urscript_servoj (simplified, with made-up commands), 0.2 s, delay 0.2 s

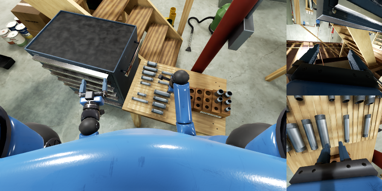R joints -7 -2 119 -1 -104 109, 455 -175 892, 23 2 -97, 95 -23 22, 30. L joints 5 -44 143 2 -12 -2, 397 244 1078, 99 9 -5, -9 100 0, 94. Torso joints 698. Base. Head 0 66. Camera 90 0 1601, 41 0 -91, 0 -100 0
right: servoj([-0.1139, -0.0311, 2.0726, -0.0108, -1.8083, 1.9107])
right: rq_move(175)
left: servoj([0.0958, -0.7619, 2.4987, 0.0378, -0.2177, -0.0401])
left: rq_move(0)
set_torso([0.698])
set_base([0.000, 0.000, 0.0000])
set_head([0.0016, 1.1495])

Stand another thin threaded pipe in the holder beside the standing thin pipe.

right: servoj([-0.1591, -0.0677, 2.0965, 0.4001, -1.7135, 2.1230])
set_base([0.000, 0.000, -0.0001])
